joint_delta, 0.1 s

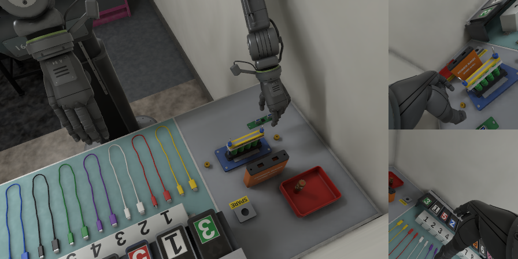R joints 137 5 -113 101 -84 67 -87, 468 75 379, 0 0 -100, 100 0 0, 81, tips 13 -10 103, 18 89 104, 3 90 105, -11 90 102, -24 88 86. L joints 46 89 -69 101 69 -32 24, 464 475 110, 0 0 -100, -100 0 0, 31, tips 12 -10 105, 12 -70 105, 5 -36 62, -8 -34 55, -18 -33 50. Torso joints 783. Base. Camera 805 147 774, -50 16 -85, 39 92 -6

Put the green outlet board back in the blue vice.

L449512458449545608437485t500489500i500512500m500500500r500500499l500500500 B500500500
